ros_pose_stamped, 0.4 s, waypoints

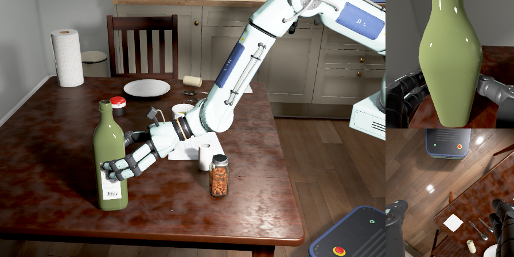R 530 49 328, 0 0 -100, 0 100 0, 152, tips 0 -92 177, 15 90 178, -15 90 178. L 449 946 136, 47 80 -37, 86 -51 -1, 70, tips 0 52 176, 15 -41 178, -15 -41 178. Camera -347 1399 696, 66 -60 -46, -67 -74 1
right_pose: {position: {x: 0.5301, y: 0.0491, z: 0.3281}, orientation: {x: 0.000, y: -1.000, z: 0.000, w: 0.000}}
right_gripper: {position: 0.1523}
right_thumb: {thumb_x: 0.0000, thumb_y: -0.0918, thumb_z: 0.1767}
right_index: {index_x: 0.0152, index_y: 0.0901, index_z: 0.1782}
right_middle: {middle_x: -0.0152, middle_y: 0.0901, middle_z: 0.1782}
left_pose: {position: {x: 0.4490, y: 0.9463, z: 0.1359}, orientation: {x: -0.720, y: -0.410, z: -0.484, w: 0.280}}
left_gripper: {position: 0.0702}
left_thumb: {thumb_x: 0.0000, thumb_y: 0.0515, thumb_z: 0.1764}
left_index: {index_x: 0.0152, index_y: -0.0410, index_z: 0.1778}
left_middle: {middle_x: -0.0152, middle_y: -0.0415, middle_z: 0.1778}

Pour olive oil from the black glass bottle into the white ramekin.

right_pose: {position: {x: 0.5298, y: 0.0483, z: 0.3287}, orientation: {x: 0.000, y: -1.000, z: 0.000, w: 0.000}}
left_pose: {position: {x: 0.4697, y: 0.9066, z: 0.1754}, orientation: {x: -0.732, y: -0.386, z: -0.495, w: 0.265}}
left_gripper: {position: 0.0557}
left_thumb: {thumb_x: 0.0000, thumb_y: 0.0196, thumb_z: 0.1702}
left_index: {index_x: 0.0152, index_y: -0.0193, index_z: 0.1729}
left_middle: {middle_x: -0.0152, middle_y: -0.0188, middle_z: 0.1728}
